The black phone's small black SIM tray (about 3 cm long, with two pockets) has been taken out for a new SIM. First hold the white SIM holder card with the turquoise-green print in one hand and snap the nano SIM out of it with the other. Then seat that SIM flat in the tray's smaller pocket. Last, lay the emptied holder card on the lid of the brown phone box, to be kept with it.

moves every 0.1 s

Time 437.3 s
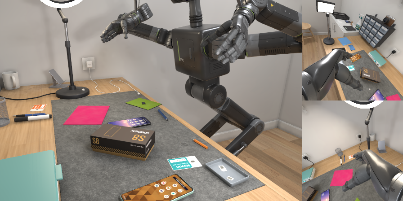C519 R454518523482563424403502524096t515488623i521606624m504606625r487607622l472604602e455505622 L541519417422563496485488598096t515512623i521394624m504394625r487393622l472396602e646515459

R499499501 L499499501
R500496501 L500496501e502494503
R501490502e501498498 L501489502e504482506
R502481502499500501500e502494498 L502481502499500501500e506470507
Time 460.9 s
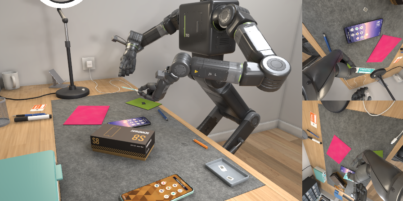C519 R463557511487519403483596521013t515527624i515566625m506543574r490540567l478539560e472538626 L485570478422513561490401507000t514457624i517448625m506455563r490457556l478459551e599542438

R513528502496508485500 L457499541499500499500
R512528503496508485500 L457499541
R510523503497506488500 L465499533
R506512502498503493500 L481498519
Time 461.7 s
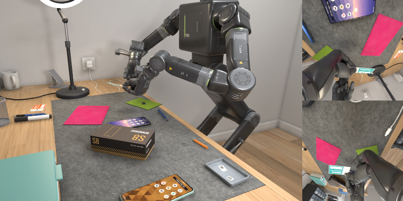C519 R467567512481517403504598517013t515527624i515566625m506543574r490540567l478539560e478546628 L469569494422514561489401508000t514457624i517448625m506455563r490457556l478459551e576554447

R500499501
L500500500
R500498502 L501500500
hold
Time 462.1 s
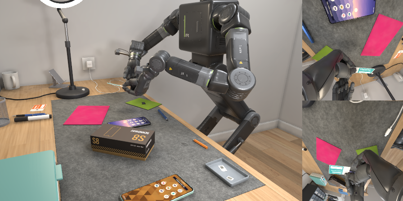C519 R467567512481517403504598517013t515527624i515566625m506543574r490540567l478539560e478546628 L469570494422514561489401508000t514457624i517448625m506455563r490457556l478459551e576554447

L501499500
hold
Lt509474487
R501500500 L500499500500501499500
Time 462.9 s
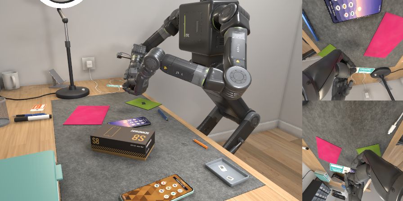C519 R468569511477508403503600507013t515527624i515566625m506543574r490540567l478539560e481549630 L468570493427520565474404501000t515457624i517448625m506455563r490457556l478459551e572553446

R502504499493503500500 L499498500506502490500
R501501500497501500500
hold
hold
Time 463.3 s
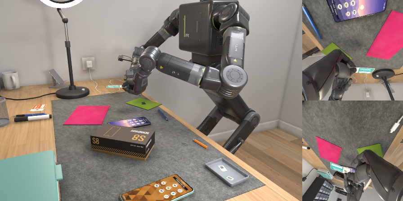C519 R468570511476504403503600503013t515527624i515566625m506543574r490540567l478539560e484552631 L468570493429522567468405497000t515457624i517448625m506455563r490457556l478459551e568552446

R498500492
R496500484
R496500480
R496501481e494501481
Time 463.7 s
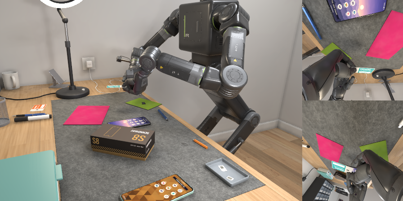C519 R466570504476504403503600503013t515527624i515566625m506543574r490540567l478539560e483553626 L468570493429522567468405497000t515457624i517448625m506455563r490457556l478459551e568552446

R497501485
R498500489
R499499494
R499499496
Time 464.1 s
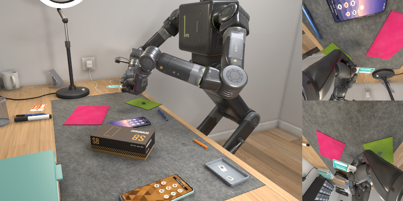C519 R465571500476504403503600503013t515527624i515566625m506543574r490540567l478539560e482553621 L468570493429522567468405497000t515457624i517448625m506455563r490457556l478459551e568552446

hold
hold
hold
R501499500t500505500i500495500
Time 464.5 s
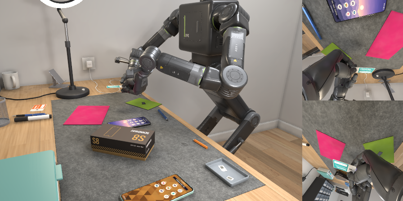C519 R465571500476504403503600503013t515527624i515566625m506543574r490540567l478539560e482553620 L468570493429522567468405497000t515457624i517448625m506455563r490457556l478459551e568552446

hold
R501499500t500505500i501495500
Rt500504500i501495500
Rt500504500i501495500
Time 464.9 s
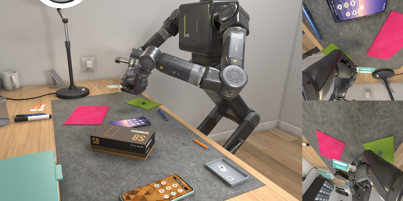C519 R465571499476504403503600503003t515534624i516559626m506543574r490540567l478539560e482553620 L468570493429522567468405497000t515457624i517448625m506455563r490457556l478459551e568552446

Rt500504500i500495500
Rt500504500i500495500
Rt499504500i500495500
Rt500504500i501495500 Lt510474487
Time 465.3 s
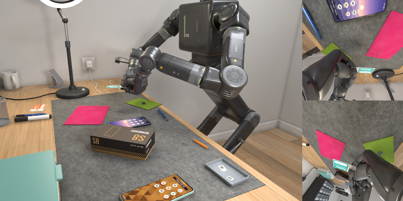C519 R465571499476504403503600503000t515538624i516553626m506543574r490540567l478539560e482553620 L468570493429522567468405497000t515457624i517448625m506455563r490457556l478459551e568552446

Rt500504500
Rt500502500
Rt501505498i501494498m500500499r500500498l501501499
Rt501506497m500500497r500500497l501501497
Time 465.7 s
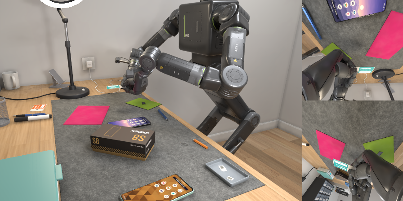C519 R465571499476504403503600503000t515539625i517550625m506543574r490540565l479539559e482553620 L468570493429522567468405497000t516457624i517448625m506455563r490457556l478459551e568552446

Rr500500497
Rt500506498m500500497r500500497l500500498
Ri500497499m500500497r500500497l500500498
R500496501m500500497r500500497l500500498
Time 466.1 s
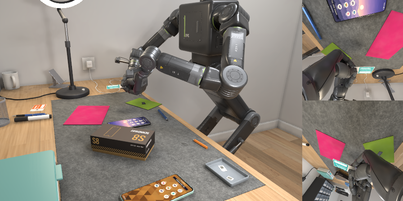C519 R465571499476504403503600503000t515538624i517550625m506543569r490540561l479540556e482553620 L468570493429522567468405497000t516457624i517448625m506455563r490457556l478459551e568552446

R500494501
R501493501t501507498m500500498r499501498l500501498
R501494501
hold
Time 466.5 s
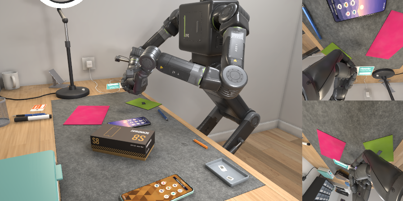C519 R465569500476504403503600503000t515539624i517551625m506544567r490541559l478541554e481553620 L468570493429522567468405497000t516457624i517448625m506455563r490457556l478459551e568552446

R500497501
hold
hold
Rt501505498i501495498m500501499r500501500
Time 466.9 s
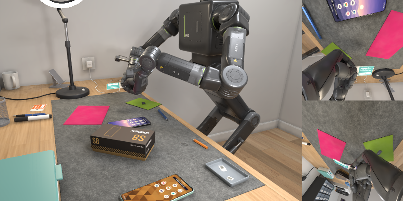C519 R465569500476504403503600503000t515540624i517552626m506544567r490541559l478541553e481552620 L468570493429522567468405497000t517457624i517448625m506455563r490457556l478459551e568552446

Rt500502499i500498499 Lt507474487
Rt500499500i500501500m500499500r500499500
Rm500499501r500499500
Rt500499500i500502501
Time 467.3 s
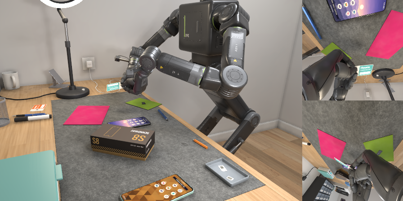C519 R465569499476504403503600503000t515538624i517552626m506543567r490541559l478541553e481552620 L468570493429522567468405497000t519457624i517448625m506455563r490457556l478459551e568552446

Rt500498500i499503501 Lt504475488
Rt500497500i499505501
Rt500491500i498515500m500500503r500500502l500500502
Rt500489500i498518497m500500505r500500504
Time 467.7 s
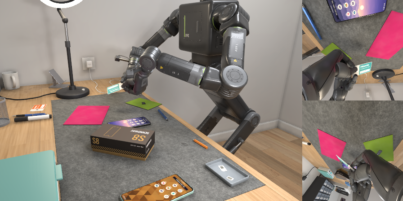C519 R465569500476504403503600503003t515533624i515559627m506543568r490540560l478541554e481552620 L468570493429522567468405497000t519457624i517448625m506455563r490457556l478459551e568552446

Rt500493500i499512497m500500502r500500504
Ri500503499m500500502r500500504l500500502
Ri500497501m500500502r500500502 Lt502475488i506527485
Rr500500502l500500502
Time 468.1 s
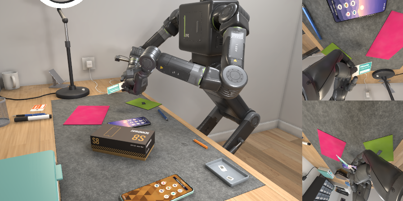C519 R465569500476504403503600503015t515526624i515568625m506543572r490540565l478541557e481552620 L468570493429522567468405497000t519457624i517448625m506455563r490457556l478459551e568552446

Rm500500502
Ri500499500
R501500501l501500501
Rm500501501
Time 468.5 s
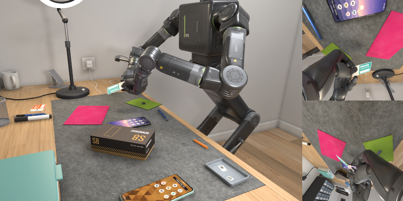C519 R465569500476504403503600503014t515526624i515567625m506543574r490540566l478541558e481552620 L468570493429522567468405497000t519457624i517448625m506455563r490457556l478459551e568552446

Rl500499501 Lt501475488
R500500501l500499501
hold
hold
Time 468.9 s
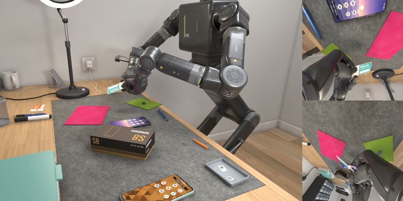C519 R465569500476504403503600503015t515526624i515567625m507544574r490540566l478540559e481553620 L468570493429522567468405497000t519457624i517448625m506455563r490457556l478459551e568552446

hold
R501499500
Lt500475488i506528484
hold
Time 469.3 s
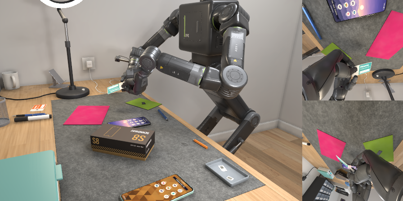C519 R465569500476504403503600503015t515526624i515567625m507544574r490540566l478540559e481553620 L468570493429522567468405497000t518457624i517448625m506455563r490457556l478459551e568552446

hold
R502495510 Lt500477489i506527485
R503491518 Lt499479491i505525487
R503489524 Lt499481491i505523488
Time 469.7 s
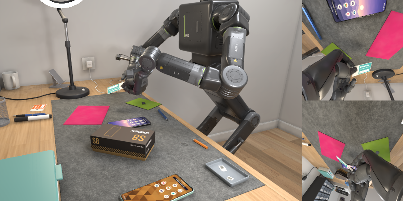C519 R466567504476504403503600503015t515526624i515567625m507544574r490540566l478540559e481552623 L468570493429522567468405497000t518457624i517448625m506455563r490457556l478459551e568552446

R503488524 Lt498482492i504522489
R502485527
R501483528 Lt499482493i504521490
R501488519 Lt499483493
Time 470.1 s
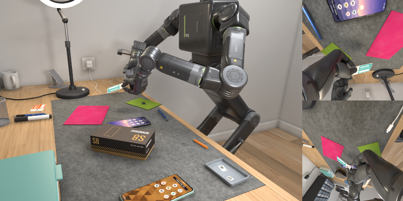C519 R467561515476504403503600503015t515526624i515567625m507544574r490540566l478540559e482548634 L468570493429522567468405497000t517458624i517448625m506455563r490457556l478459551e568552446

R500494508 Li503520490
Li504520491
Lt498483493
hold
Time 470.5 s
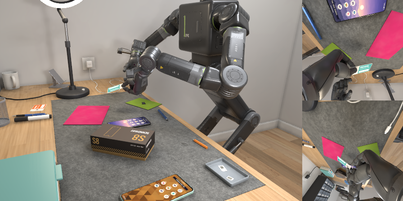C519 R467561516476504403503600503015t515526624i515567625m507544574r490540566l478540559e482547636 L468570493429522567468405497000t517458624i517448625m506455563r490457556l478459551e568552446

hold
hold
Rt500496501i500505501
Rt500485502i499518502
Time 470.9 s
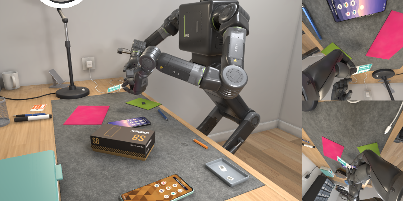C519 R467561516476504403503600503016t515526625i515569626m507544574r490540566l478540559e482547636 L468570493429522567468405497000t517458624i517448625m506455563r490457556l478459551e568552446

Rt500472501i500530500
Rt501470498i501530497
Rt500477496i501519496
hold
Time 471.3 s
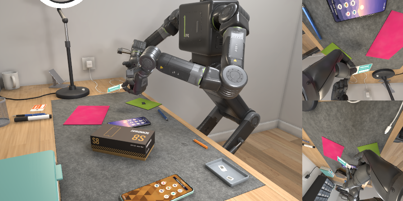C519 R467561516476504403503600503066t515493624i515603624m506544574r490540566l478540559e482547636 L468570493429522567468405497000t517458624i517448625m506455563r490457556l478459551e568552446

Li504519491
Rt500498500 Lt499484493i504518491
Lt498485493
hold
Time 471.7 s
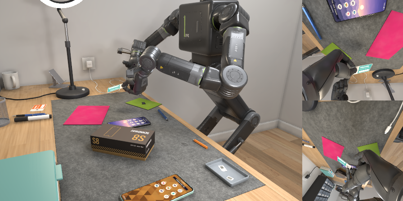C519 R467561516476504403503600503073t515487623i515605623m506544574r490540566l478540559e482547636 L468570493429522567468405497000t516458624i517448625m506455563r490457556l478459551e568552446

hold
Lt498484494
hold
hold
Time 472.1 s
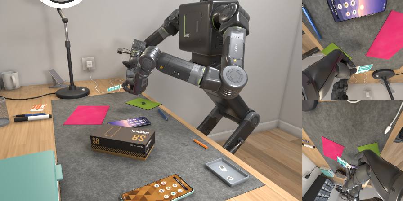C519 R467561516476504403503600503072t515488623i515605623m506544574r490540566l478540559e482547636 L468570493429522567468405497000t516459624i517449625m506455563r490457556l478459551e568552446

Lt498483494i503519492
hold
hold
hold
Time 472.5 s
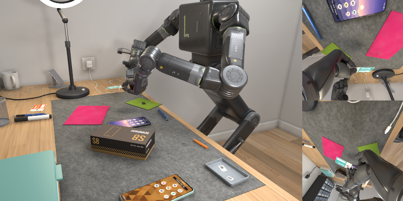C519 R467561516476504403503600503072t515488623i515605623m506544574r490540566l478540559e482547636 L468570493429522567468405497000t516459624i519449626m506455563r490457556l478459551e568552446

hold
hold
hold
hold
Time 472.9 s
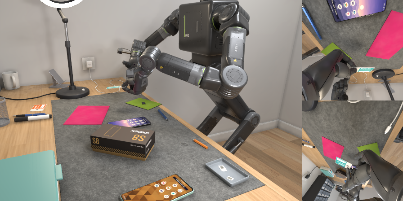C519 R467561516476504403503600503072t515488623i515605623m506544574r490540566l478540559e482547636 L468570493429522567468405497000t516459624i519449626m506455563r490457556l478459551e568552446

hold
Lt499483493
hold
hold
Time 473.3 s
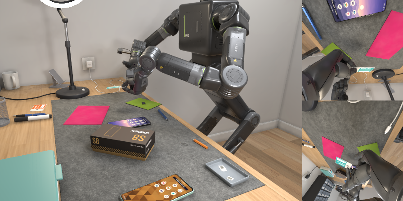C519 R467561516476504403503600503072t515488623i515605623m506544574r490540566l478540559e482547636 L468570493429522567468405497000t516458624i519449626m506455563r490457556l478459551e568552446

hold
hold
hold
hold
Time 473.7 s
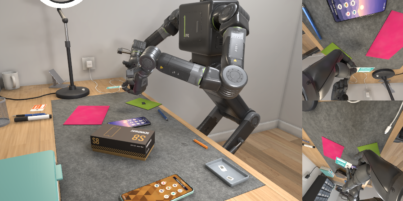C519 R467561516476504403503600503072t515488623i515605623m506544574r490540566l478540559e482547636 L468570493429522567468405497000t516458624i519449626m506455563r490457556l478459551e568552446

hold
Lt500483493
hold
hold
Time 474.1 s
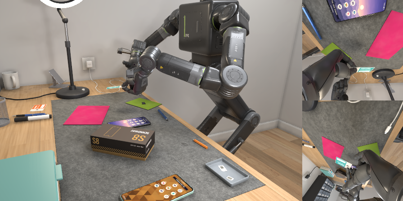C519 R467561516476504403503600503072t515488623i515605623m506544574r490540566l478540559e482547636 L468570493429522567468405497000t516458624i519449626m506455563r490457556l478459551e568552446

hold
hold
hold
hold
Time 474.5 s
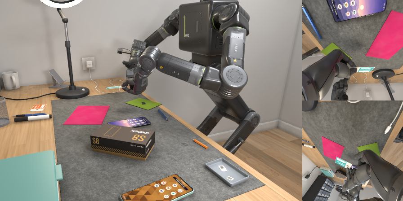C519 R467561516476504403503600503072t515488623i515605623m506544574r490540566l478540559e482547636 L468570493429522567468405497000t516458624i519449626m506455563r490457556l478459551e568552446

hold
hold
hold
hold
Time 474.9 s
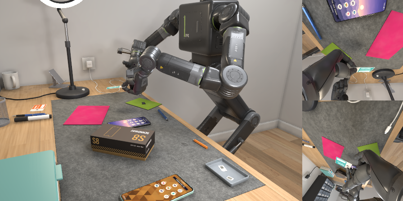C519 R467561516476504403503600503072t515488623i515605623m506544574r490540566l478540559e482547636 L468570493429522567468405497000t516458624i519449626m506455563r490457556l478459551e568552446

Lt501483493
hold
hold
hold
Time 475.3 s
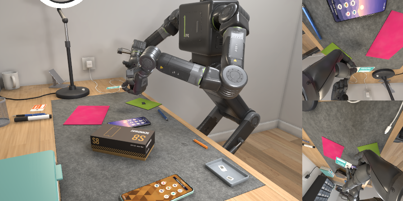C519 R467561516476504403503600503072t515488623i515605623m506544574r490540566l478540559e482547636 L468570493429522567468405497000t517458624i519449626m506455563r490457556l478459551e568552446

hold
hold
hold
hold
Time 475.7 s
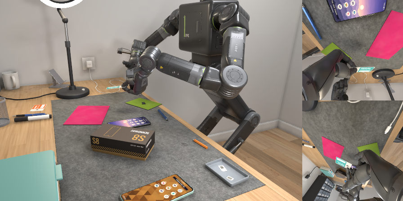C519 R467561516476504403503600503072t515488623i515605623m506544574r490540566l478540559e482547636 L468570493429522567468405497000t517458624i519449626m506455563r490457556l478459551e568552446

hold
hold
hold
hold
